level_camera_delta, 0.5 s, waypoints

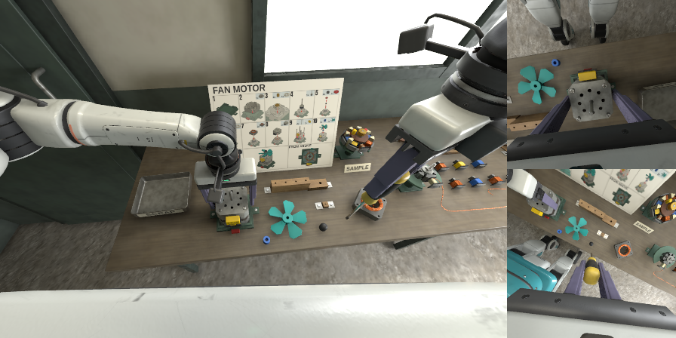R 224 271 163, 0 100 0, 90 0 43, 29. L -61 474 229, 0 100 0, -100 0 -10, 100. Base. Head -1 54. Camera 1354, 0 81 59, 100 0 0

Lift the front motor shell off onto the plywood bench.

R500500500500500500472 L500502500500500500476 B500500500
